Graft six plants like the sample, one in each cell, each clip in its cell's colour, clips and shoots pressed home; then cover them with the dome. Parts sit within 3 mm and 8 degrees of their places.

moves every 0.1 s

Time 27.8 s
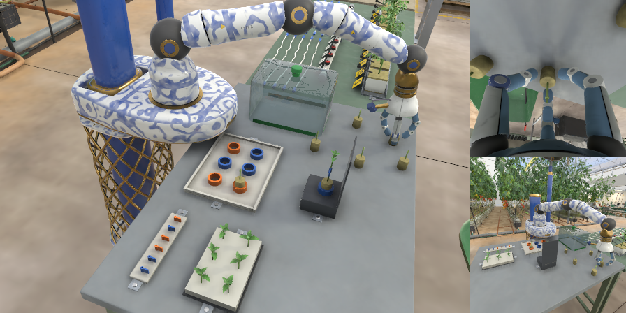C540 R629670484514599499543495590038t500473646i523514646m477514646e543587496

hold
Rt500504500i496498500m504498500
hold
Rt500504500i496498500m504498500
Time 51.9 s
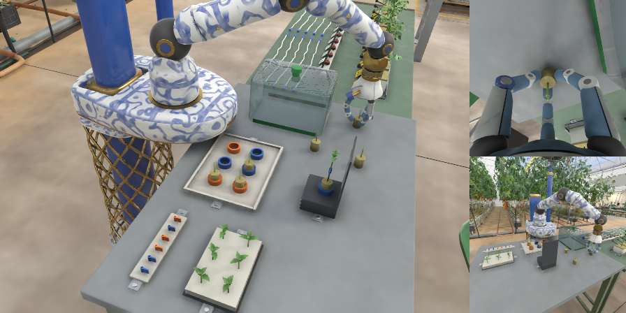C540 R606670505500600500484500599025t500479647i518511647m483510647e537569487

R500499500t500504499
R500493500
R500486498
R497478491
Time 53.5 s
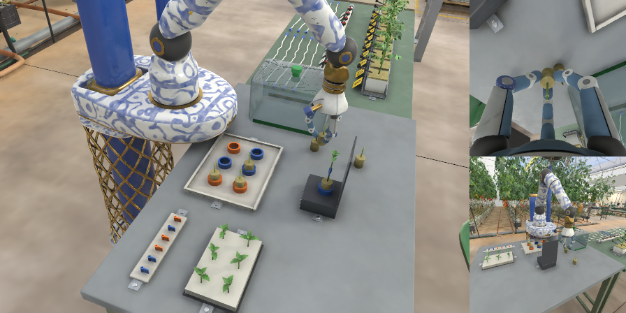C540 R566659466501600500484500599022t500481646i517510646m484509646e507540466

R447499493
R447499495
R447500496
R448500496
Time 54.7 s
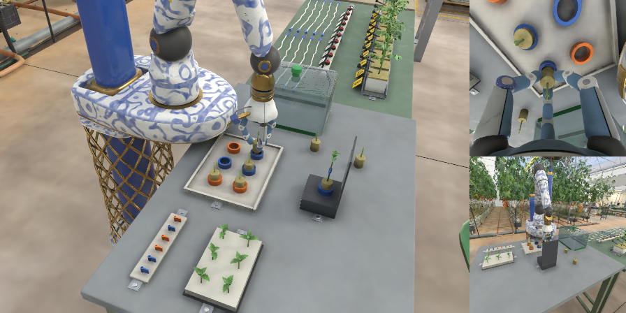C540 R522664462500600500484500599022t500481646i517510646m484509646e487529469

Ri497497499m503497499
hold
R500500500
R501501501
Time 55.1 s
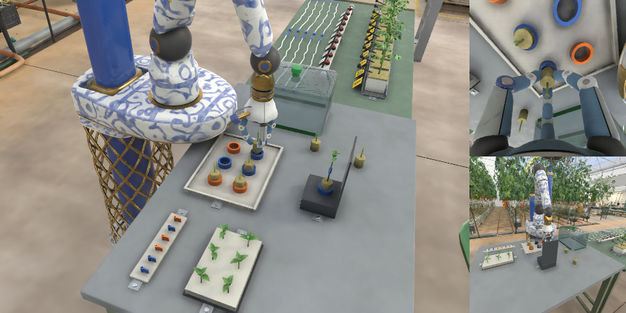C540 R522664462500600500484500599022t500481646i517509647m484509647e487529469

R501503501
R500504500
R499505500
R499506500
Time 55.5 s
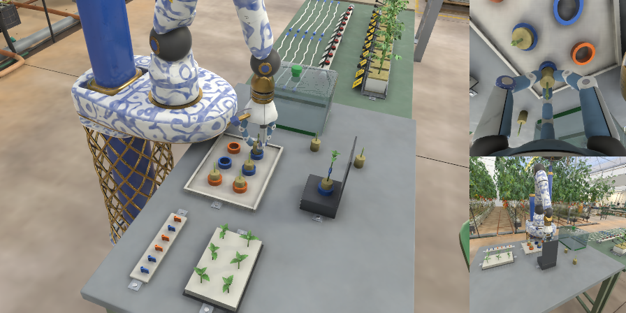C540 R522666462500600500484500599022t500481646i517509647m484509647e489530468

R500507500
R500508500
R500506500
R500504500
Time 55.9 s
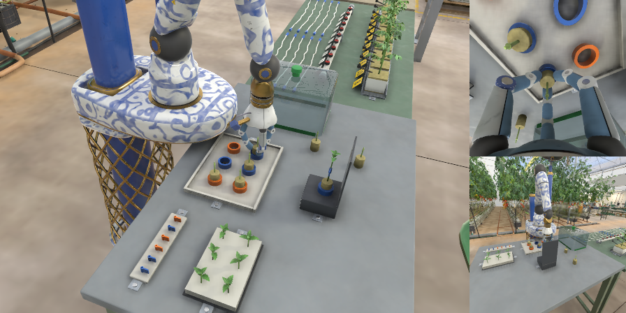C540 R522669462500600500484500599022t500481646i517509647m484509647e492531467

hold
R500500500
hold
hold
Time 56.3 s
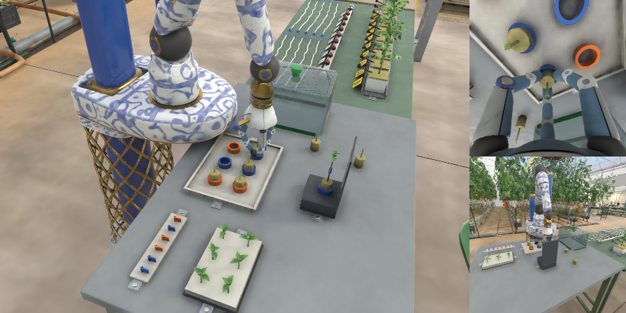C540 R522670462500600500484500599022t500481646i517509647m484509647e493532466

Rt500502499i498499499m501499499
Rt500499500i499500500m501500500
Ri501500500m499501500
Rt500498500i502501500m498501500
Rt500498500i503501500m498501500
Rt500497500i503502500m497501500
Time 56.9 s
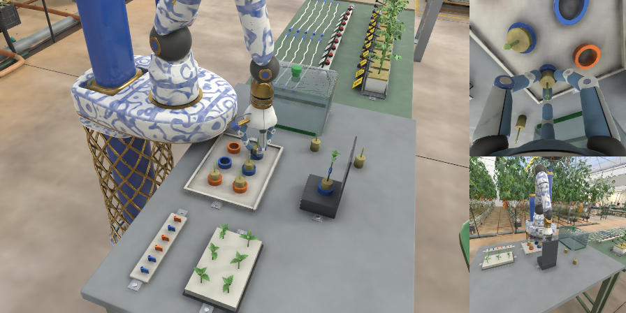C540 R522669462500600500484500599026t500478647i518510647m482510647e493532466

Rt500495500i505503500m494503500
Rm495503500
Rt500497500
hold
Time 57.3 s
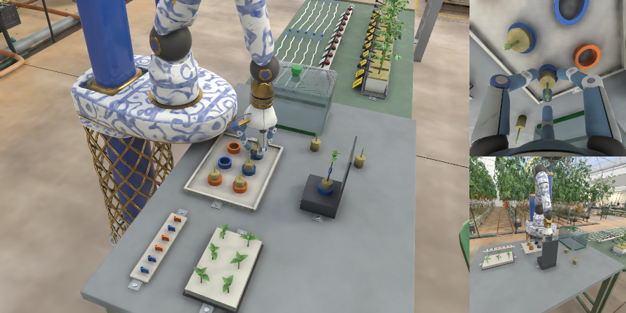C540 R522670462500600500484500599037t500474647i523513647m477512647e493532466

R500497500
R500491500m500501500
R500483500
R500475500
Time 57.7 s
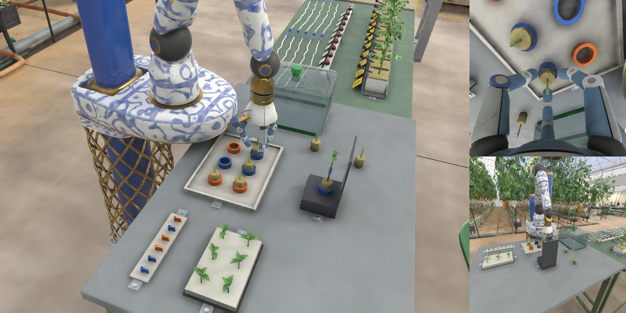C540 R522666462500600500484500599038t500473647i523513647m477513647e488529468

R500471499
R500472499
R501476500
R501483501
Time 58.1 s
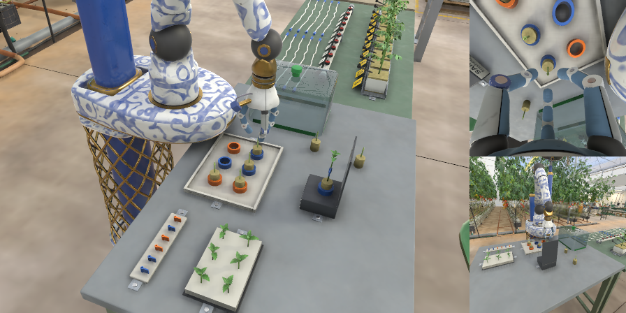C540 R522653462500600500484500599038t500473647i523513647m477514647e478524476

R500491500
R500497499
R500499500
hold
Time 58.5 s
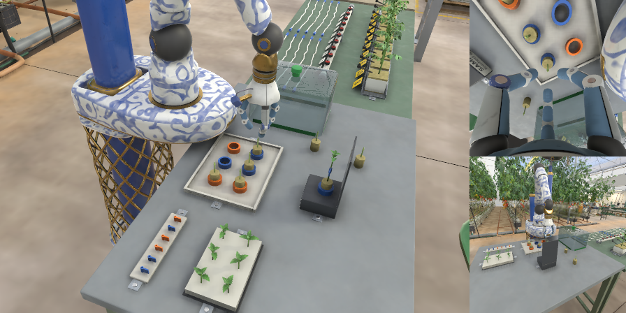C540 R522651462500600500484500599038t500473647i523513647m477514647e476523478

hold
B497498500
B489493500
B479487501
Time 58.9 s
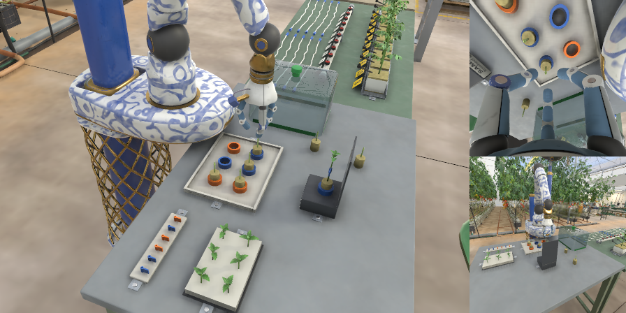C540 R519651462499600500484500599038t500473647i523513647m477514647e474523477

B470482501
B464478501
B463477501
B466479502
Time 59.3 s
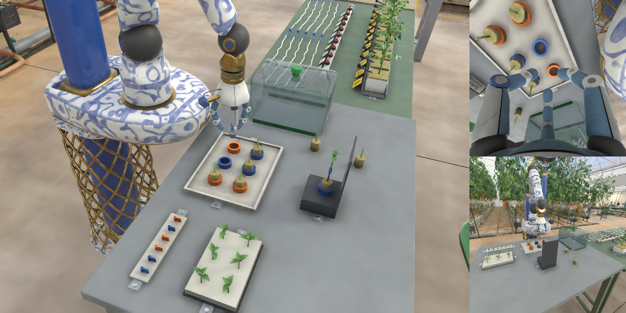C540 R500651460500600500483500599038t500473647i523513647m477514647e457523476

B473483501
B483489501
B493496500
hold
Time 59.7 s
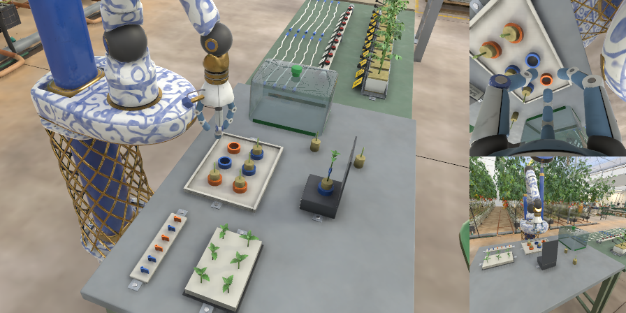C540 R493651460500600500483500599038t500473647i523513647m477514647e447523475

hold
hold
R500499500
R505495500
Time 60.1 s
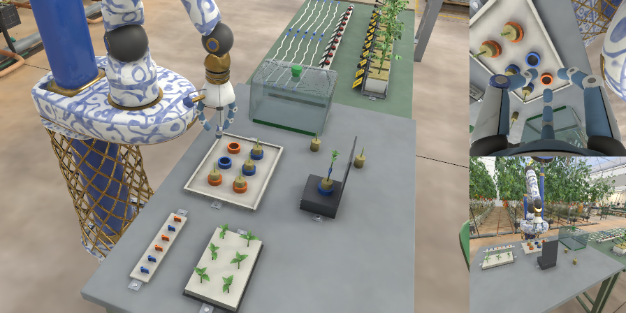C540 R494651460500600500483500599038t500473647i523513647m477514647e447523475

R512492500
R524493499500500499500
R535497498500500498500
R544500498
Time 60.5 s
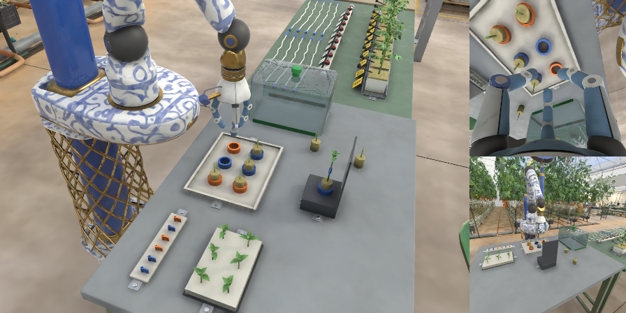C540 R506648459501600500483500599038t500473647i523513647m477514647e451525472

R550502499499500498500
R552503499
R552503498499500497500
R551503498
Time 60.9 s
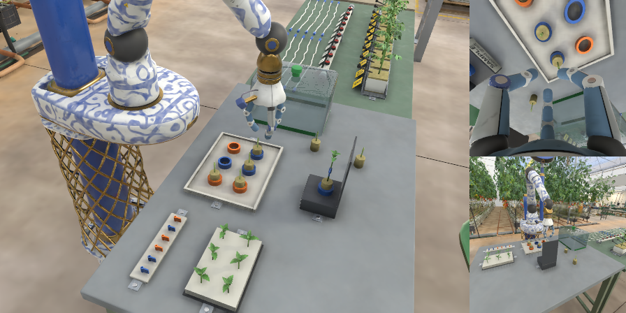C540 R529649458503600499483502599038t500473647i523513647m477514647e465532464

R551503498500500497500
R552503499500501497500
R552503499499501497500
R552503498499500497500
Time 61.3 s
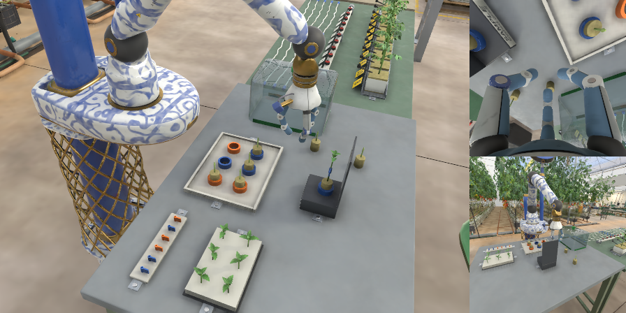C540 R552651458506600499484502599038t500473647i523513647m477514647e479542460

R552503498499500497500
R552503498499500497500
R552503499499500497500
R552503498499500497500
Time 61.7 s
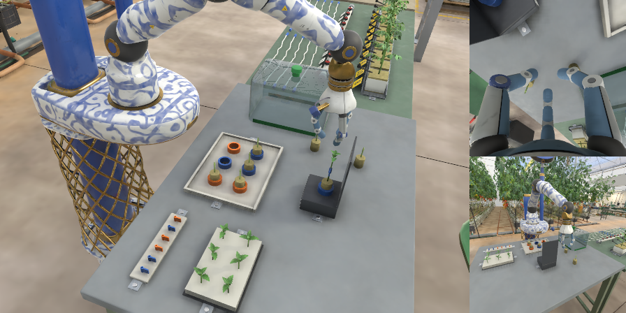C540 R575652457508600498484503599038t500473647i523513647m477514647e493556460

R551503498499500497500
R545504498499500497500
R537505499
R526506499500500498500
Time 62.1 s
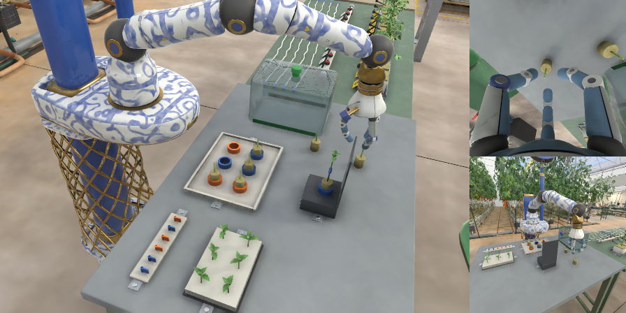C540 R593654456510599498484504599038t500473647i523513647m477514647e506575464

R515507499500500498500
R506504500
R502501500
hold
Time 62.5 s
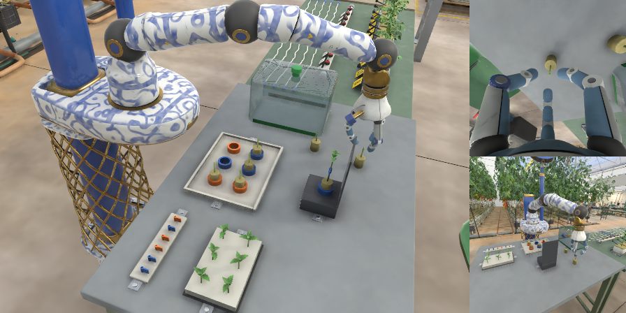C540 R596655456512599498484504599038t500473647i523513647m477514647e509581466

hold
R500506500
R500513500
R500521500
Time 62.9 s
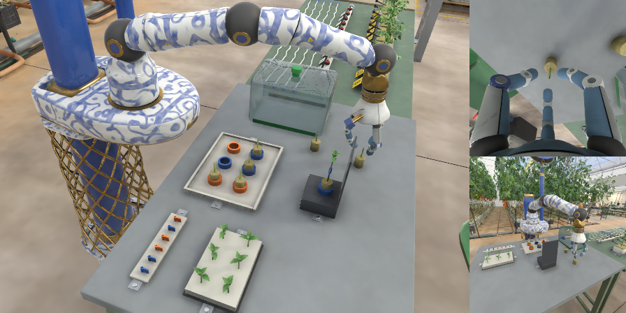C540 R596658456512599498484504599038t500473647i523513647m477514647e509582466

R500524500
R499521500
R500515500
R500511500
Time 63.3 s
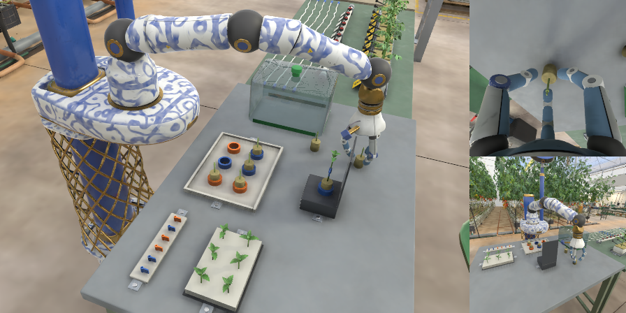C540 R596668456512599498484504599038t500473647i523513647m477514647e510586465

R500508500
R500504500
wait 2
Rt500503500i497498500m503498500
Rt500505500i495497500m505497500
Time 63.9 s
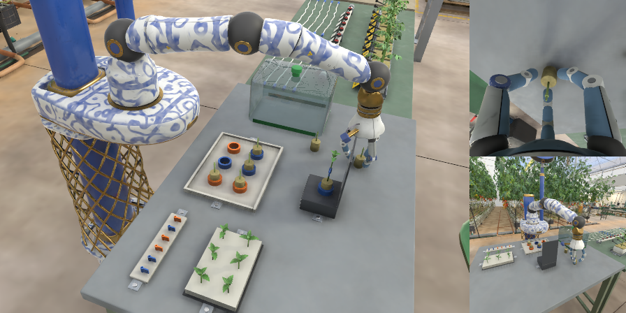C540 R596670456512599498484504599037t500474647i523513647m477513647e510587465

Rt500505500
Rt500505500i495497500m505497500
Rt500505500i495497500m505497500
Rt500505500i495497500m505497500
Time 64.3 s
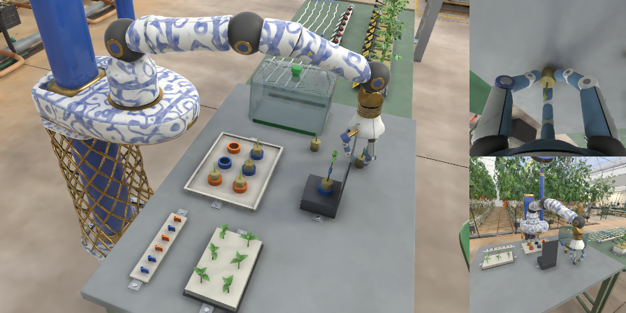C540 R596670456512599498484504599025t500480647i518510647m482510647e510587465

Rt500501500i497499499m502499499
Rt500503498i494497497m505497497
hold
R500494500i495497497
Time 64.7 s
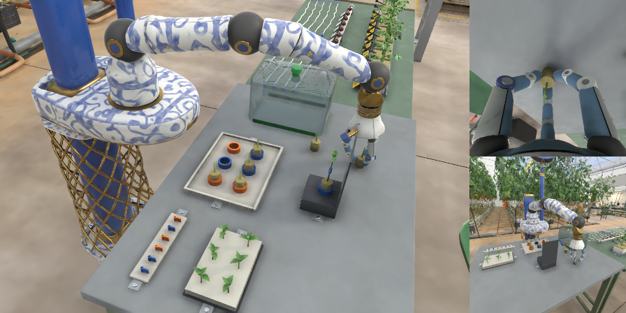C540 R596670456512599498484504599023t500480647i516509647m483509647e510587465

R499486500
R494477499
R487471499
R474472498
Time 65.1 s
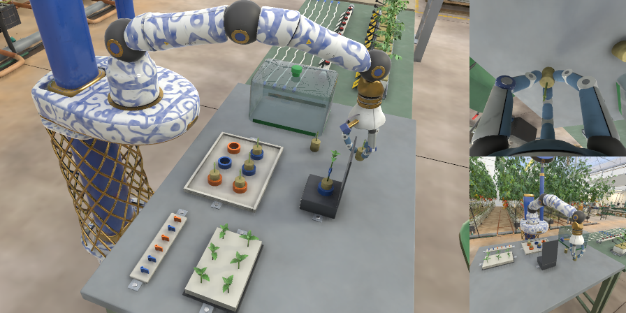C540 R593661456512599497484505599022t500480646i516509647m483509647e507578464

R460479498
R451488497
R448495497
R448499497
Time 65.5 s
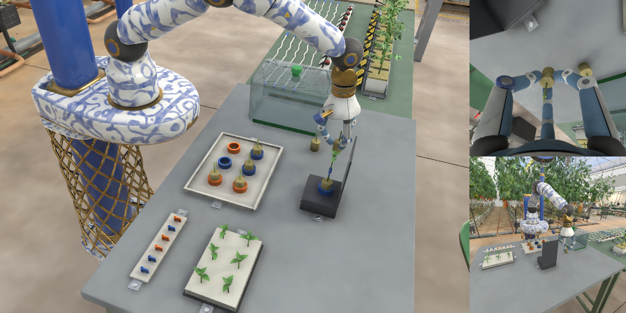C540 R574655455513599497484505599022t500480646i516509646m484509646e493556460

R447500497
R447499498
R448499498
R448500497
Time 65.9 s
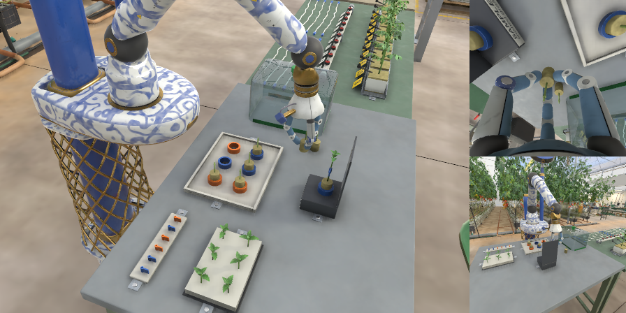C540 R550655454513599497484505599022t500480646i516509646m484509646e479542459

R448500497
R448499497
R448499497
R448500497
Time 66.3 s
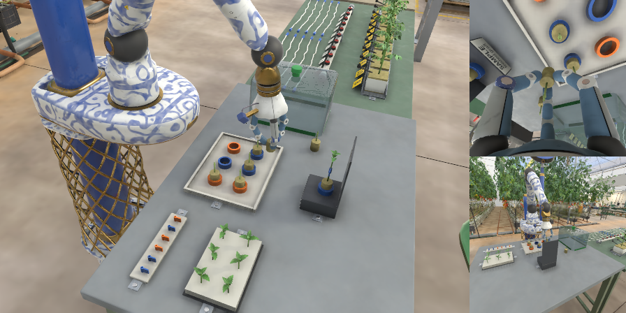C540 R527655453513599497484505599022t500480646i516509646m484509646e465533462

R449500497
R450502497
R453506498t500503499i497498499
R464512498
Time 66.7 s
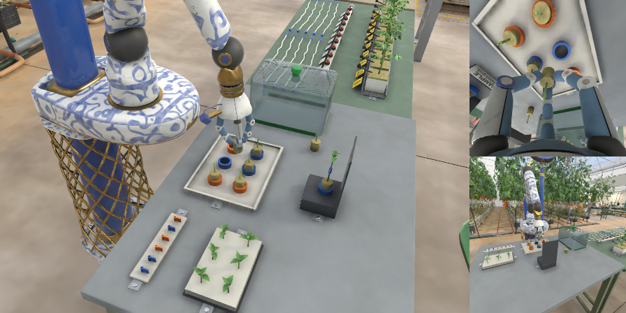C540 R505656452512599497484505599022t500480646i516509646m484509646e453527465

R477517499
R489517499
R497513500
R500507500
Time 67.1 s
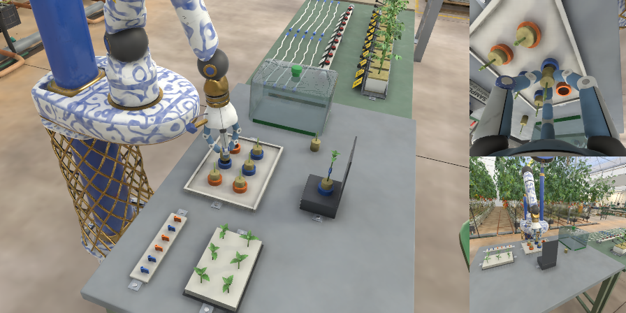C540 R499663452512599497484505599022t500481646i517509647m484509646e456529463

R500502500500500500500
hold
hold
hold
R499500501
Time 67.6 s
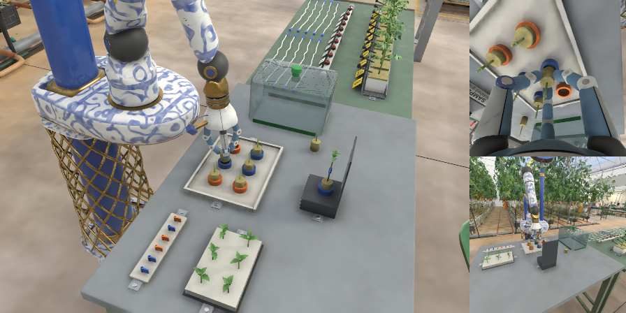C540 R499664452512599497484505599022t500481646i517509647m484509646e456529462

R499502501
R500504500
R500505500
R500506500
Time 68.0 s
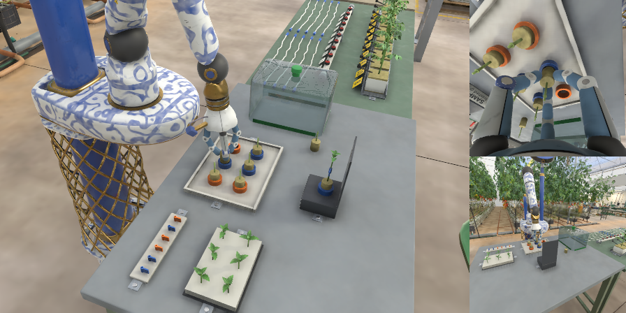C540 R499666452512599497484505599022t500481646i517509647m484509646e458530462

R500507500i496497498m503498499
R500508500
R500506500
R500503500
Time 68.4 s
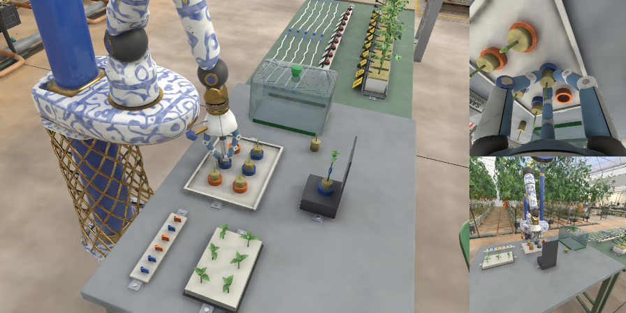C540 R499669452512599497484505599022t500481646i517509647m484509647e461532461

hold
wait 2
Rt500502499i498499499m502499499
Rt500499500i500500501m501500500
Ri501501500m499501500
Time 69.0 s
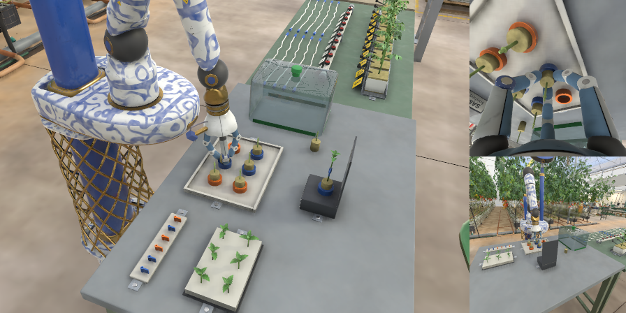C540 R499669452512599497484505599023t500480646i517509647m483509647e461532461

Rt500498500i502501500m498501500
Rt500498500i502501499m497501500
Rt500497500i503501500m497501500
Rt500495500i505503500m495503500
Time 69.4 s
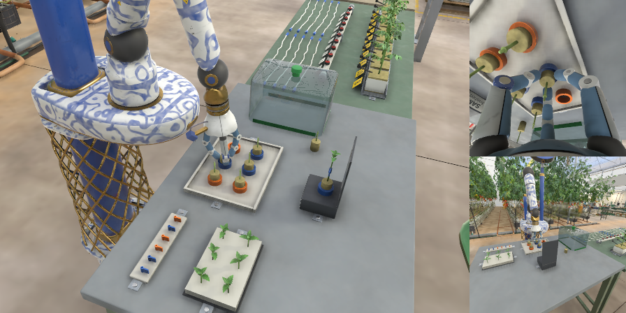C540 R499669452512599497484505599028t500477646i519510647m481511647e461532461

Ri504503500
hold
R500501500
R500496500
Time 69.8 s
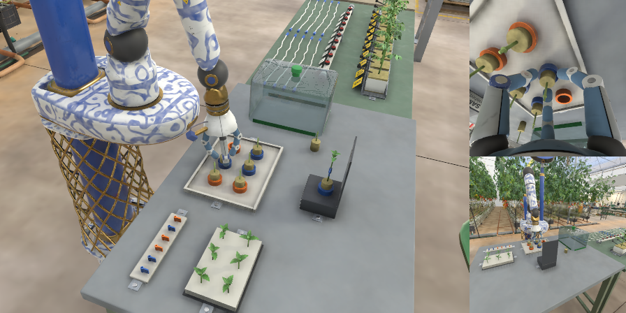C540 R499669452512599497484505599037t500473646i523513647m477513647e462532461

R500488500
R501478500
R503468501
R515469504501500501500
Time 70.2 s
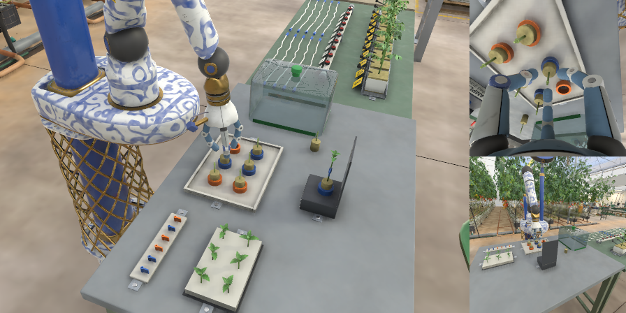C540 R499660452512599497484505599037t500473646i523513647m477513647e452527465

R534481511502500502500
R548492515503500503500
R552497516503500503500
R551498516502500502500
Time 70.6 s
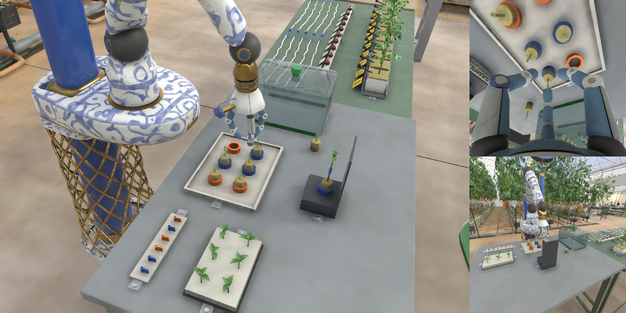C540 R518654458508600500484501599037t500473646i523513647m477513647e460530463

R551499516502500502500
R552500516502500502500
R552500516502500502500
R551499517502500502500
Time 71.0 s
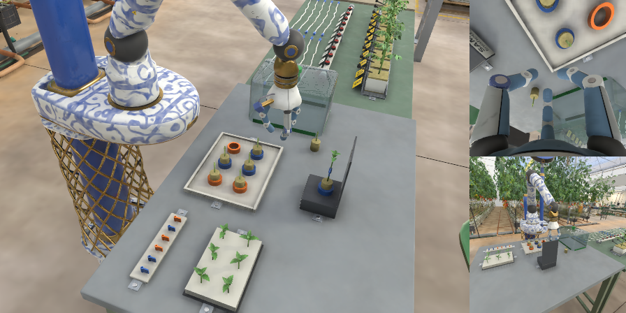C540 R540654465503600503484497599037t500473646i523513647m477513647e476540460

R551499517502500501500
R548500515501500501500
R541501513501500501500
R531503510501500501500
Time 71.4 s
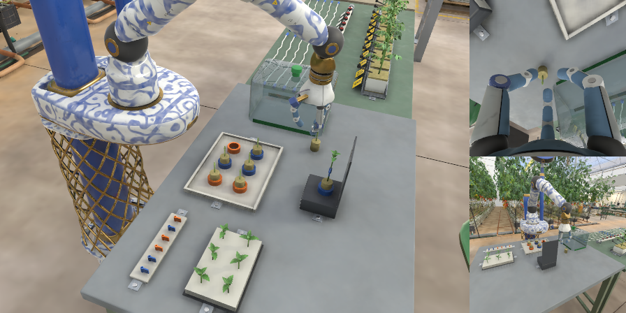C540 R561654472500600506484494599037t500473646i523513647m477513647e490552461

R520506506
R510506502
R503503501
R501500500
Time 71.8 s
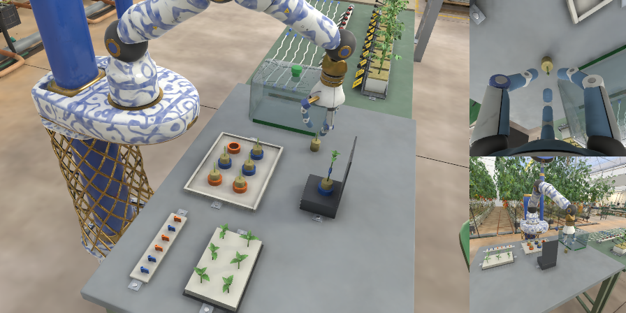C540 R567656473499600506484493599037t500473646i523513647m477513647e495557462

hold
hold
hold
R499506500
R500513500
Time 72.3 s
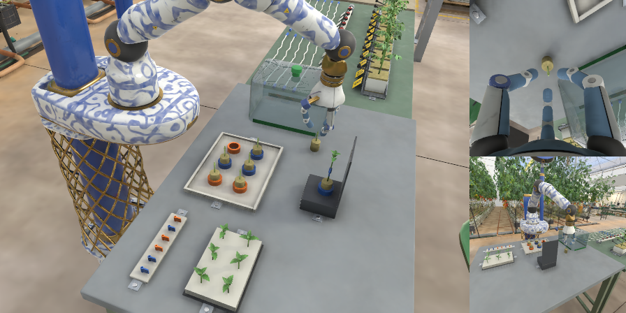C540 R567657473500600506484494599037t500473646i523513647m477513647e495557462

R500520500501499500500
R500524501
R500521501
R500515501
